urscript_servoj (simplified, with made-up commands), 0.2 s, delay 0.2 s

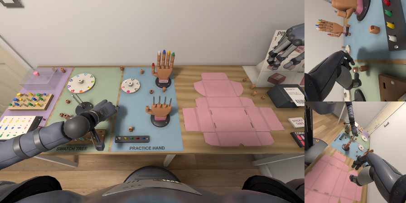R joints 104 78 -84 87 128 -97 -67, 441 -410 324, 0 0 -100, 8 100 0, 23, tips 15 28 125, 24 65 126, 6 66 126, -9 40 66, -21 39 59. L joints 17 62 -54 136 5 -59 14, 424 220 40, 44 36 -82, -63 78 0, 16, tips 17 -25 107, 17 -69 107, 6 -44 74, -10 -40 66, -21 -39 59. Torso joints 693. Base. Head 0 56. Camera 121 0 590, 56 0 -83, 0 -100 0
right: servoj([1.8093, 1.3611, -1.4633, 1.5196, 2.2323, -1.6967, -1.1680])
right: rq_move(194)
right: set_thumb([0.015, 0.028, 0.125])
right: set_index([0.024, 0.065, 0.126])
right: set_middle([0.006, 0.066, 0.126])
right: set_ring([-0.009, 0.040, 0.066])
right: set_little([-0.021, 0.039, 0.059])
left: servoj([0.3019, 1.0894, -0.9440, 2.3687, 0.0899, -1.0349, 0.2432])
left: rq_move(212)
left: set_thumb([0.017, -0.025, 0.107])
left: set_index([0.017, -0.069, 0.107])
left: set_middle([0.006, -0.044, 0.074])
left: set_ring([-0.010, -0.040, 0.066])
left: set_little([-0.021, -0.039, 0.059])
set_torso([0.693])
set_base([0.000, 0.000, 0.0000])
set_head([-0.0017, 0.9781])

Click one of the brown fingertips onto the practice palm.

right: rq_move(192)
right: set_thumb([0.015, 0.029, 0.125])
left: servoj([0.2532, 1.0698, -0.9608, 2.3051, 0.0088, -0.9673, 0.2591])
left: rq_move(216)
left: set_thumb([0.017, -0.027, 0.106])
left: set_index([0.017, -0.068, 0.107])
left: set_middle([0.006, -0.044, 0.075])
left: set_ring([-0.010, -0.040, 0.067])
left: set_little([-0.022, -0.039, 0.058])
set_base([0.000, 0.000, 0.0001])
